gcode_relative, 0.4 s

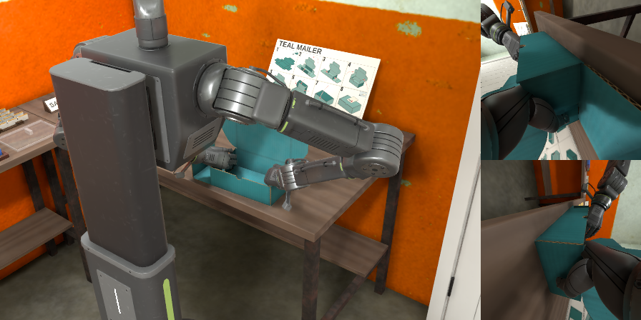R 396 -104 28, 69 4 -72, -4 100 2, 4, tips 6 33 101, 17 49 103, 3 50 103, -10 50 102, -23 52 91. L 416 105 32, 86 10 -51, -11 99 1, 0, tips 12 -33 103, 18 -43 105, 4 -43 104, -10 -44 102, -24 -41 92. Base. Camera -688 -763 879, 69 51 -51, 58 -81 -3

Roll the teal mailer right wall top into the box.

T1 G91 G1 X0.0 Y0.0 Z0.0 A-0.1 B-0.1 C-0.2 S0.0
